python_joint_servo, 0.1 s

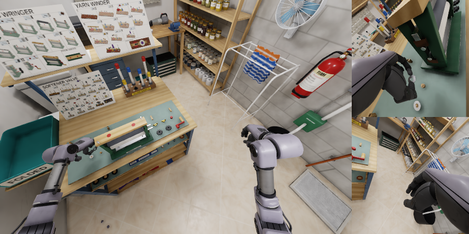R joints 13 22 126 14 -98 17, 490 -356 291, 5 -2 -100, 99 -14 5, 16, tips 15 31 124, 22 63 125, 5 62 125, -11 40 66, -27 38 59. L joints 10 42 76 57 -57 -29, 505 539 89, 0 1 -100, -97 25 0, 9, tips 15 -28 109, 22 -60 110, 5 -44 65, -12 -42 58, -27 -39 53. Torso joints 649. Base. Head 0 55. Camera 232 0 852, 57 0 -82, 0 -100 0
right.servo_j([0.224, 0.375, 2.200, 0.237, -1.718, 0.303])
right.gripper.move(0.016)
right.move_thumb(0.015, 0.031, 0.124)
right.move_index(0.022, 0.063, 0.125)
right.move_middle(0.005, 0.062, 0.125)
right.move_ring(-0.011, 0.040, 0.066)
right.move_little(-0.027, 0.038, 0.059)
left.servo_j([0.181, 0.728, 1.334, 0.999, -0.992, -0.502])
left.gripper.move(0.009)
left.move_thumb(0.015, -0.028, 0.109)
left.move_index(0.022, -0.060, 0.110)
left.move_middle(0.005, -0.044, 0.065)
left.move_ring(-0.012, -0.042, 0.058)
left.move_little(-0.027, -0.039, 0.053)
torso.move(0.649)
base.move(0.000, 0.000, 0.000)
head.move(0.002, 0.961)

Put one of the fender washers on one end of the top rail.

right.servo_j([0.225, 0.373, 2.200, 0.235, -1.718, 0.301])
right.move_thumb(0.015, 0.031, 0.125)
right.move_index(0.021, 0.062, 0.125)
right.move_middle(0.005, 0.062, 0.126)
left.servo_j([0.129, 0.826, 1.504, 1.026, -1.038, -0.354])
left.gripper.move(0.000)
left.move_thumb(0.016, -0.033, 0.107)
left.move_index(0.022, -0.056, 0.108)
left.move_middle(0.005, -0.045, 0.064)
left.move_ring(-0.011, -0.042, 0.058)
